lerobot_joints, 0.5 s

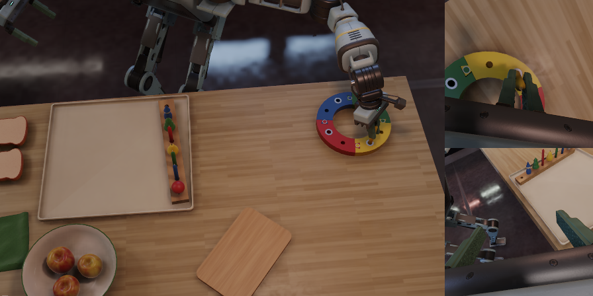R joints 86 48 -24 114 -62 89 -37, 441 -169 243, -11 82 -56, 99 15 2, 110. L joints 129 105 -93 70 -104 78 43, 276 843 80, 7 30 -95, 97 -24 0, 11. Torso joints 305. Base. Camera 1291 867 1464, -48 -25 -84, -43 90 -2
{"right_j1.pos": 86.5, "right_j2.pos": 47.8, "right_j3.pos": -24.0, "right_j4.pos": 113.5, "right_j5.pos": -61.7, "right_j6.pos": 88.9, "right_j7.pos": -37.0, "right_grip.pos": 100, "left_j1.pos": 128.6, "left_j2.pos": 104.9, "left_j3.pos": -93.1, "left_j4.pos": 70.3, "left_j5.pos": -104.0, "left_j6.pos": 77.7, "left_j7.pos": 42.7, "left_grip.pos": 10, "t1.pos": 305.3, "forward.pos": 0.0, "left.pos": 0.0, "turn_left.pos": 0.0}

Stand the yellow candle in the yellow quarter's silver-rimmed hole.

{"right_j1.pos": 86.5, "right_j2.pos": 47.8, "right_j3.pos": -24.0, "right_j4.pos": 113.5, "right_j5.pos": -61.7, "right_j6.pos": 88.9, "right_j7.pos": -37.0, "right_grip.pos": 100, "left_j1.pos": 127.7, "left_j2.pos": 104.7, "left_j3.pos": -95.1, "left_j4.pos": 69.8, "left_j5.pos": -102.9, "left_j6.pos": 75.2, "left_j7.pos": 43.1, "left_grip.pos": 6, "t1.pos": 305.3, "forward.pos": -0.1, "left.pos": 0.1, "turn_left.pos": 0.0}
